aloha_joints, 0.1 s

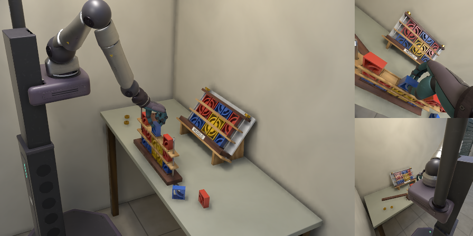R joints 81 57 31 124 -27 -21 -33, 377 -243 199, 6 -1 -100, 99 -12 6, 18, tips 15 29 124, 23 62 125, 6 62 125, -10 42 56, -22 42 51. Torso joints 888. Base. Camera -373 -1467 960, 51 73 -45, 83 -56 4
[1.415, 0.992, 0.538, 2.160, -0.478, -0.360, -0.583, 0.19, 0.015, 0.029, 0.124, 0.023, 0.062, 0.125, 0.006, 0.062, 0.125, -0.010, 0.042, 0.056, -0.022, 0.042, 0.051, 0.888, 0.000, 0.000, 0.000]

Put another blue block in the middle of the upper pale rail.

[1.413, 1.009, 0.529, 2.156, -0.483, -0.378, -0.593, 0.04, 0.015, 0.035, 0.123, 0.023, 0.060, 0.124, 0.006, 0.060, 0.124, -0.010, 0.043, 0.056, -0.021, 0.042, 0.051, 0.888, 0.000, 0.000, 0.000]
